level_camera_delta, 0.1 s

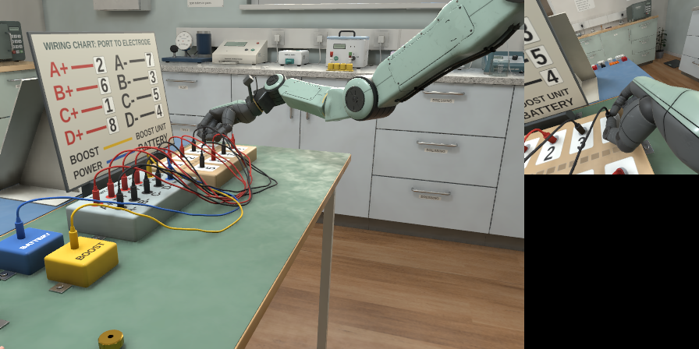R -165 310 1288, -52 68 -51, -68 2 73, 0, tips 23 44 129, 24 67 131, 8 54 76, -14 52 67. Base. Camera 1084, 0 30 95, 100 -1 0

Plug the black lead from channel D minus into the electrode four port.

R499511498501500498501t501518489i504483489m500500500r500500500 B500500500
